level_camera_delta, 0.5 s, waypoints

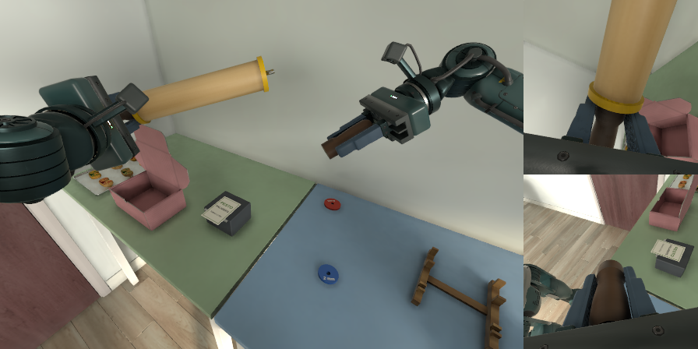R 139 174 351, -83 56 -9, -10 0 99, 31. L -228 119 371, -7 10 99, 25 97 -9, 32. Base. Head -6 34. Camera 581, 0 57 82, 100 0 0

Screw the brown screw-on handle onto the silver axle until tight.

R456384544497501538469 L500499500501500498469 B500500500
